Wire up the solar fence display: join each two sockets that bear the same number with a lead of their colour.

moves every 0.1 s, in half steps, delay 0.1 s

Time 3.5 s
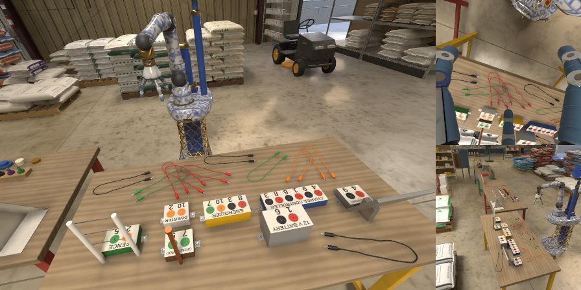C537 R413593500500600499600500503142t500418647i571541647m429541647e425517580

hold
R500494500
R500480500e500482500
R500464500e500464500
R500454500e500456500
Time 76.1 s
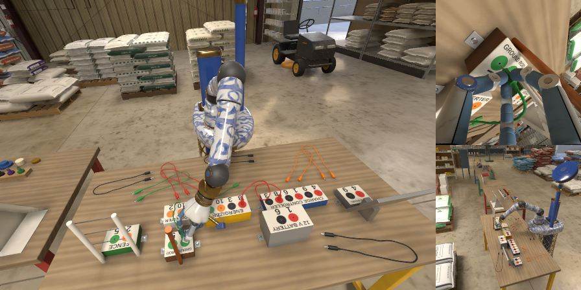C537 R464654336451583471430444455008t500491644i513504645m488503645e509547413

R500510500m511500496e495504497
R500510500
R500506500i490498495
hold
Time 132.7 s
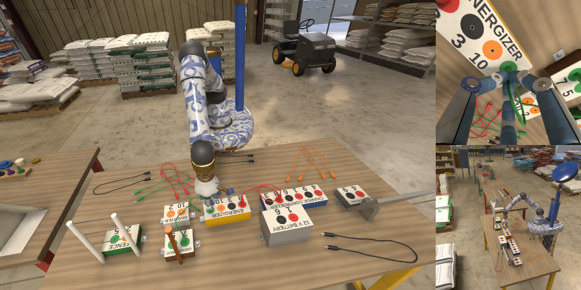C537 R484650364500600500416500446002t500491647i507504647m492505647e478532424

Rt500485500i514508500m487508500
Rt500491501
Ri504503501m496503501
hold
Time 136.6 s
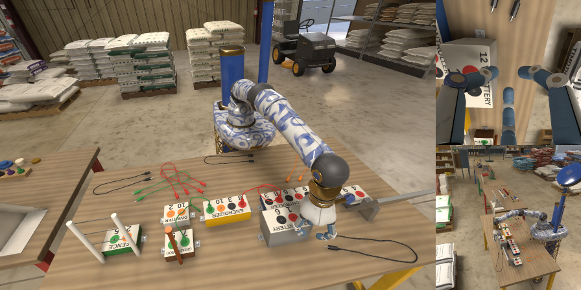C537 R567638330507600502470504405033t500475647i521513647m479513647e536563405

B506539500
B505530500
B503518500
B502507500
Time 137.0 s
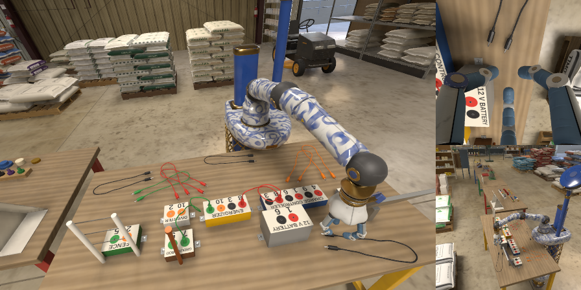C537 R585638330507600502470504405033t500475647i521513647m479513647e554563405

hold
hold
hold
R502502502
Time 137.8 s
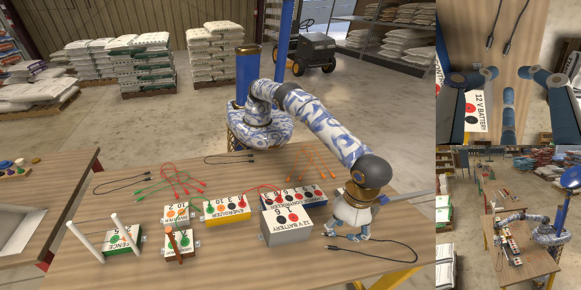C537 R587641330507600502470504405033t500475647i521513647m479513647e556565404

R513564502498498500500
R510560500
R506548501
R502538500
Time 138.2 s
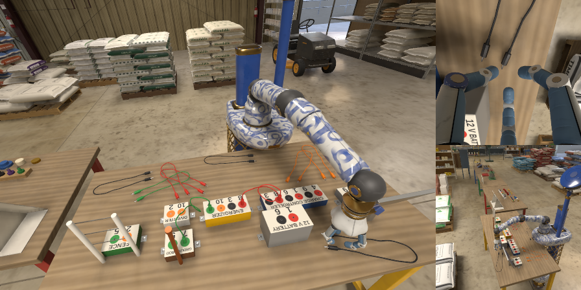C537 R589654330506600502471503404033t500475647i521513647m479513647e557571403

R500526500
R500516500
hold
hold
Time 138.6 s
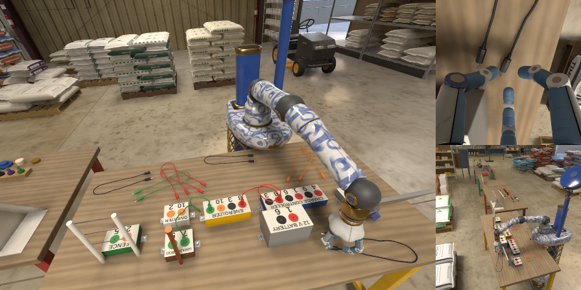C537 R590660330507600501471503404033t500475647i521513647m479513647e558574402

hold
hold
R502518502500498498500
R505534503
R503538504500498500500
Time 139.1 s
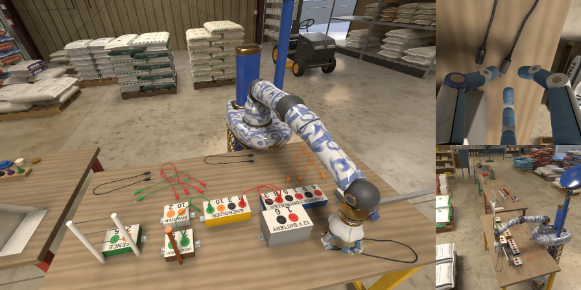C537 R590662330507600501472503404033t500475647i521513647m479513647e558575402

R502532500
R500528500
R500520500
R500510500
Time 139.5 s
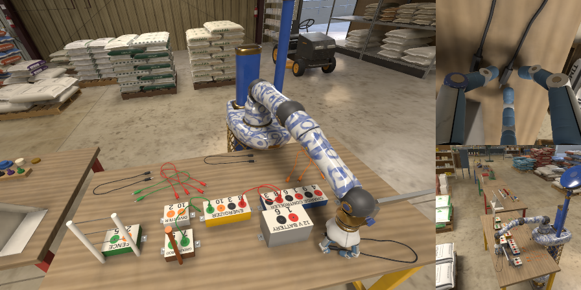C537 R590670331507600501473503404033t500475647i521513647m479513647e559580402

hold
hold
Rt500506500i495496500m504497501
Rt500512500i490494500m509495501
Rt500512500i489494500m510494500
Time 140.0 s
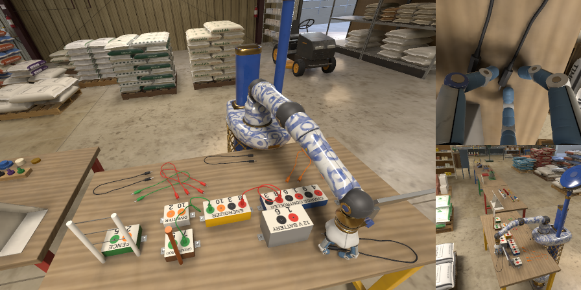C537 R590670330507600501473503404031t500477647i520512647m480512646e559580402

Rt500503499i496497498m504498499
Rt500504497i495496496m506496496
Rt500508494i493494494m510493493
Ri494495496m509493494
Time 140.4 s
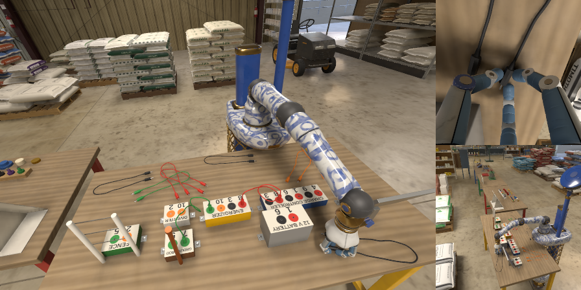C537 R590671331507600501473503404016t500483647i512508646m486509646e559580402

Rt500507497i498497499m505494497
Rt500506498i501499501m503495498
Rm503494498
Ri501498500
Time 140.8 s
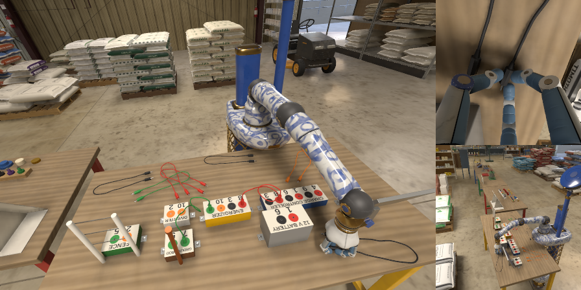C537 R590671331507600501473503404014t500483646i510507645m487509646e559580402

Rt500506497
R500498500
R500494500
R500486500i501498500m503493497
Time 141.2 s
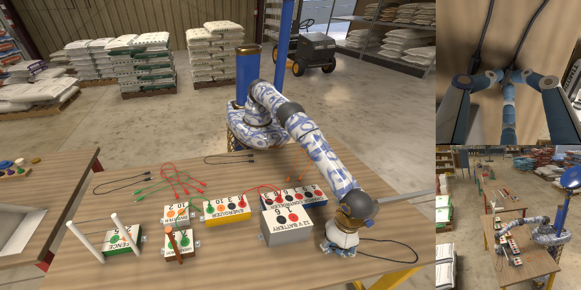C537 R590671331507600501473503404014t500483646i511507645m487509646e559580402

R500478500
R500472502
R500468502
R500472500
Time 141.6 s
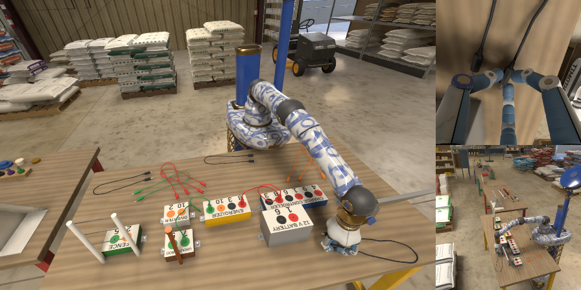C537 R591667331507600501473503404014t500483646i511507645m487508645e558577402

R500480500t500507497i502498500m502494498
R500488500
hold
Ri493498497m505500498
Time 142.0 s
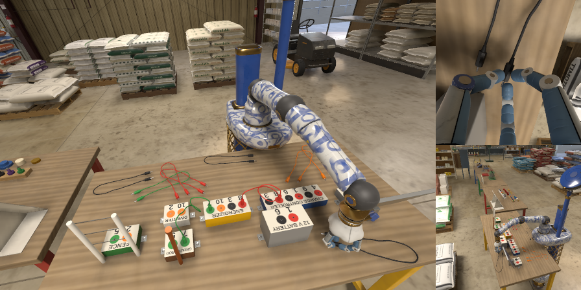C537 R591662331507600501473503404010t500488644i512505645m487504644e558574402

Rt500501500i492498497m506501499
Rt500498503i499501502m500504503
Rt500499503i502501503m499502503
Rt500497502i503502502m497502502
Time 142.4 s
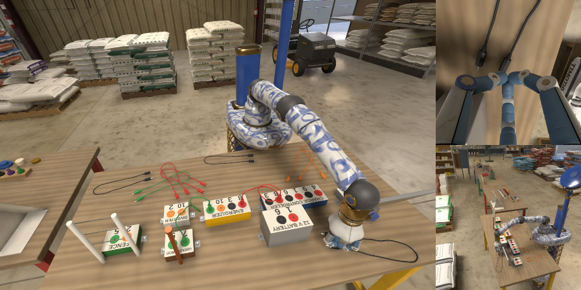C537 R591662331507600501473503404005t500489645i509505645m491505645e558574402

Rt500500499i499500499m501499499
Rt500497500i501501500m498501500
Rt500492501i507504501m493504501
Rt500489501i511507501m489506501
Rt500491501i510506501m491505501
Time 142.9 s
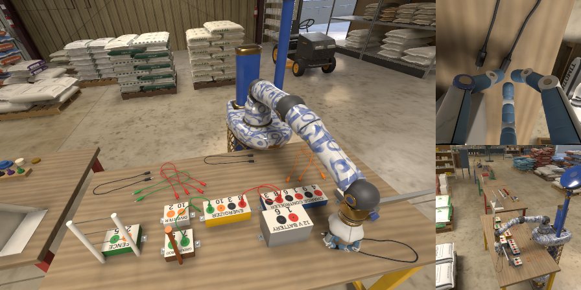C537 R591662331507600501473503404016t500483646i513507646m486508646e558574402

Rt500495500
hold
Rm499501500
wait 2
R504512501499496504500
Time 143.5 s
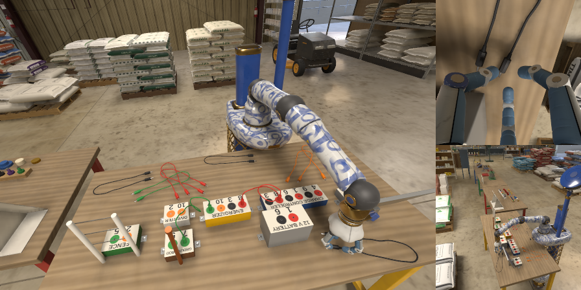C537 R591662331507600501473503404033t500476647i521512647m479512646e558574402

R509526505499494506500
R509534505499494506500
R505532503499496506500
R502528502
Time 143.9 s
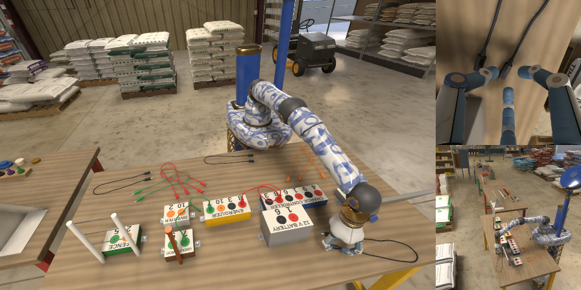C537 R592667331504600501476502403033t500476647i521512647m479512646e561577402

R502520500
R500510500
hold
hold
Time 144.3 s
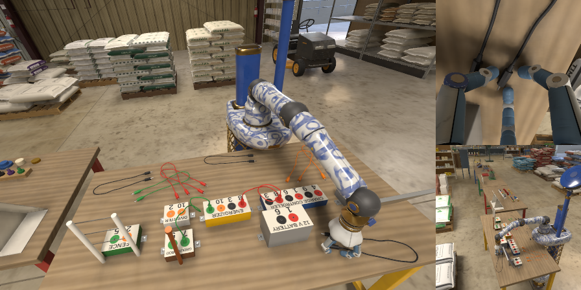C537 R592671331502600500477501403033t500476647i521512647m479512646e562580402

Rt500503500i497498500m501499501
R500504502t500508500i493496500m506496501
Rt500512500i489494500m510495500
Rt500508500i493496500m508496500
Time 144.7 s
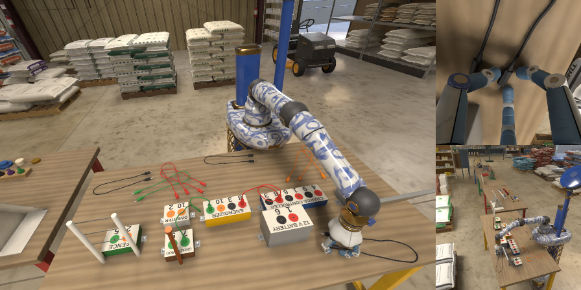C537 R592671331502600500477500403024t500481647i517510647m482510647e562580402

Rt500503498i496497497m504498498
Rt500505496i494495495m507495495
Rt500508495i492494494m510493494
Ri495495497m508493495
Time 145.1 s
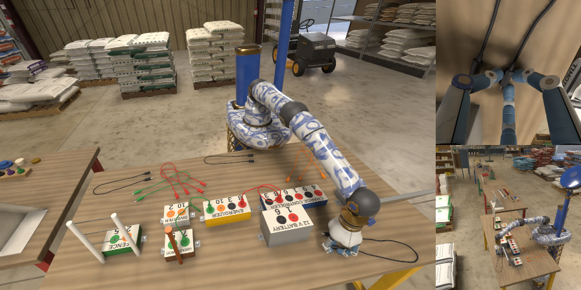C537 R592671331502600500477501403016t500483646i511507645m486509646e562580402

Ri497496498
Rm506493496
R500504500m506492496
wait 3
Ri499495499m506491496
hold
hold
R500502502
R500500502
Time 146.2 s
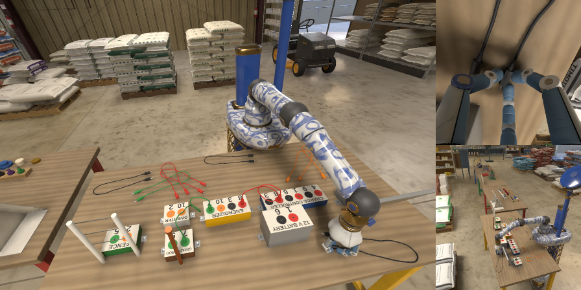C537 R592671331502600501477501403014t500483646i511507645m486509645e562581402

R498494500
R496488499i500496499m505491496
R494484499t500507497i503498501m502494498
R492482499
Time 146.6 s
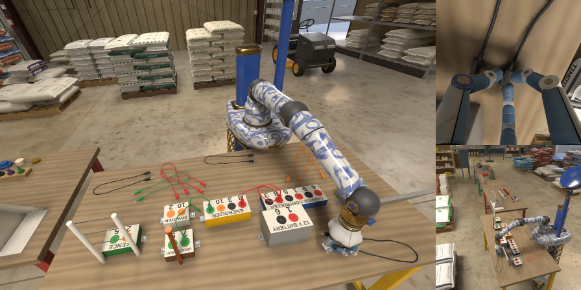C537 R592670331502600501477501403015t500483646i511507645m486508645e562579402

R492478499t500508496i502498500
R492480499
R496488499
hold
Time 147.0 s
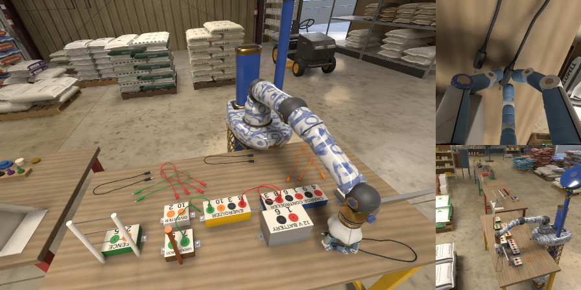C537 R590666331502600500477501403016t500483646i512507645m486508645e560576402

R500498500
hold
hold
R498492500
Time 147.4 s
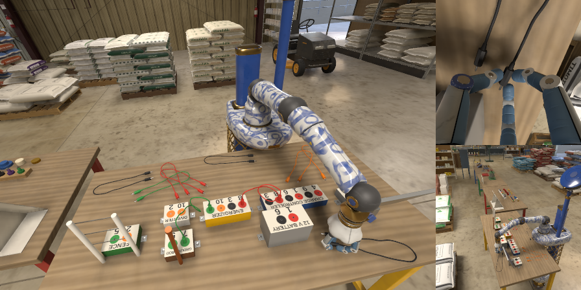C537 R590665331502600501477501403016t500483646i512507645m486508645e560576402

R496482499
R492470499498500500500
R488458500498498500500
R482444501496498503500
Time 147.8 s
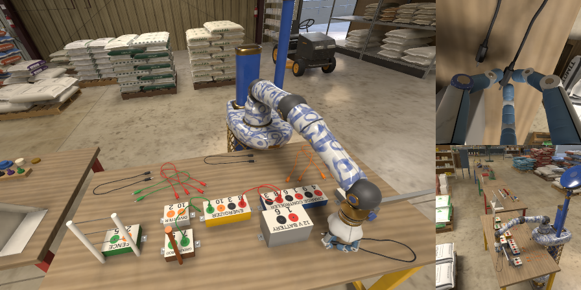C537 R589662331502600500477500403016t500483646i512507645m486508645e559573403

R478434502492498503500
R477420506489498506500
R476408512485496507500
R472402517481496509500
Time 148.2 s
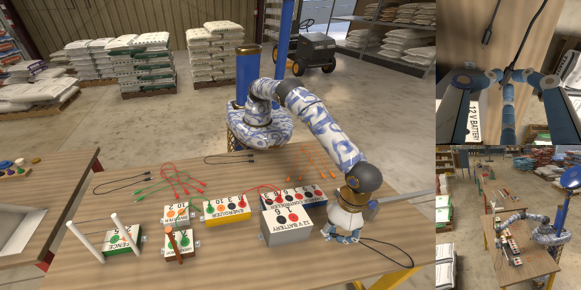C537 R584648331499600494478494403016t500483646i512507645m486508645e556558406

R470398517479496510500e481400556
R475394520477496510500e484406564
R479392522477494510500
R484388525476494512500
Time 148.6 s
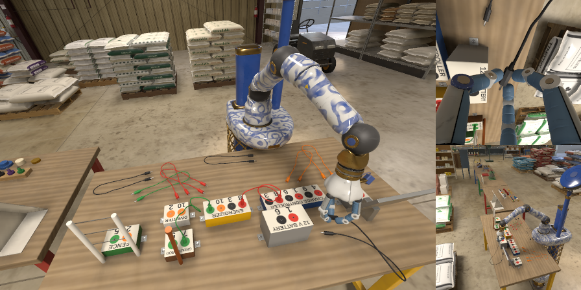C537 R578626334494597478482477404016t500483646i512507645m486508645e552537418

R488388526474494515500t500509496i500497499m504494497
R489388530474496515500i499496499m505493497
R489386530474496515500t500510495i498495499m506492496
R489388528474496515500
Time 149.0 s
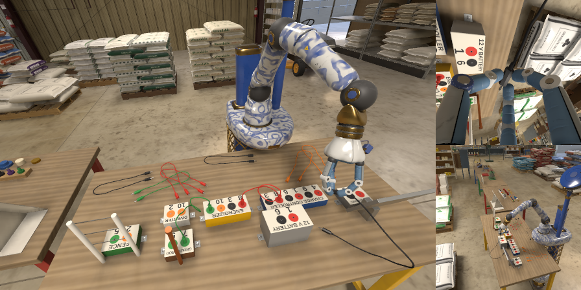C537 R575601339486590459489458410015t500483646i512507645m486508645e553520436

R491388528474496515500i499496499m505492496
R491388528474496515500t500509496
R490388526476496514500
R492392524478496514500
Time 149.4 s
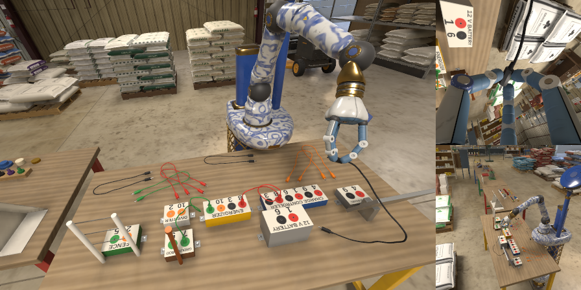C537 R572577345480578441497440420015t500483646i512507645m486508645e553510455

R493396521480498514500t500508496i501497499m503493497
R495402517482498511500t499509496i500496499m504492497
R498408513483498509500i501497499m503493497
R498416511487498506500t500508497i501498500m502494498
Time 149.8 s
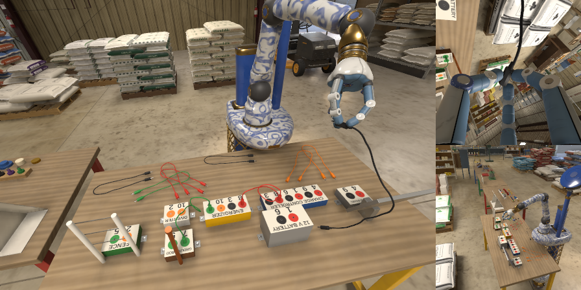C537 R571554349475566430505428430015t500483646i512507645m486508645e552506467

R500424510491500506500t500507497
R499430508493500505500t500508496
R499436506495500505500
R497436507494500503500
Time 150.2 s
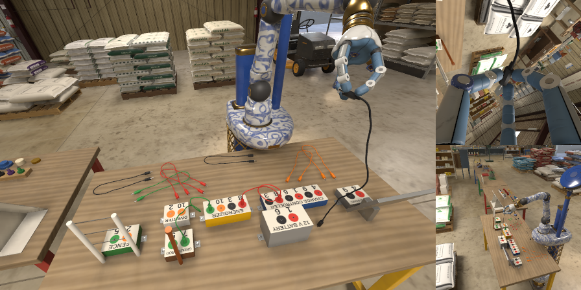C537 R571537351473560425509423436016t500483646i513507645m486508645e551505472

R499436506494500503500
R499432506494500503500
R501430504t500509496i499497499m504493497
R500430502t500510495i498496498m505492496
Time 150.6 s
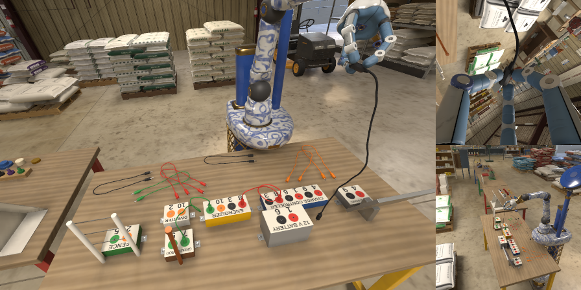C537 R570522353472556422511421439016t500483646i513507645m486508645e552505472

R500436500i497496498
R498452498498500500500
R498468498t500509496i498496499
hold
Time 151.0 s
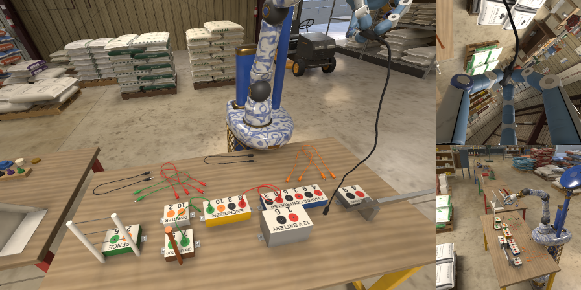C537 R570509353472556422511421440015t500483646i512506645m486508645e553506468

R500496500
hold
hold
hold
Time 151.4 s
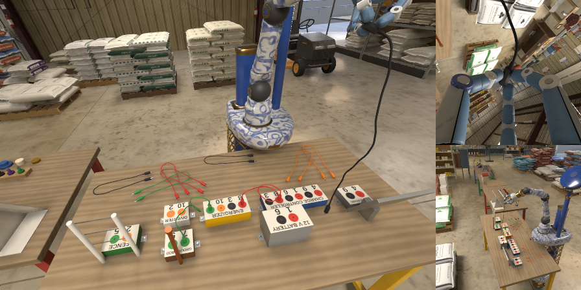C537 R570507353471555422511421440015t500483646i512506645m486508645e553506468

hold
hold
hold
hold
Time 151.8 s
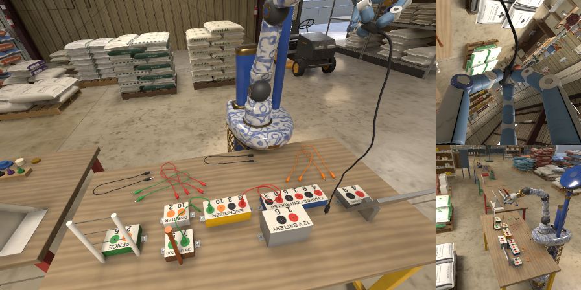C537 R570507353471555422511421440015t500483646i512506645m486508645e553506468

hold
hold
hold
B496502500
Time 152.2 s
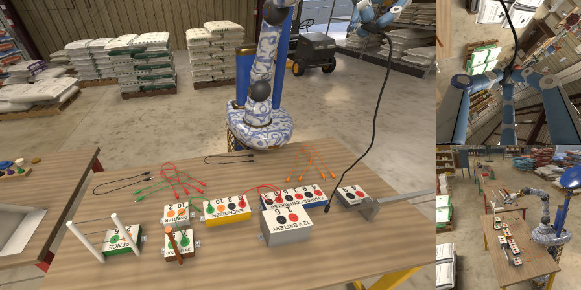C537 R570507353471555422511421440015t500483646i512506645m486508645e553506468

Ri500496499 B487506500
B477511500
B468516500
Rt500508496i500497499m503493497 B462518500
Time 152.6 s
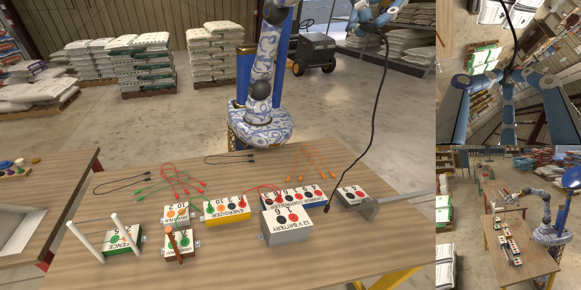C537 R572508358471555422511421440015t500483646i513506645m486508645e555506473

Rt500507497i501499499m501495498 B460519501
B462518501
Rt500508497i500498500 B466516500
Rt500508496i500498500 B473513500
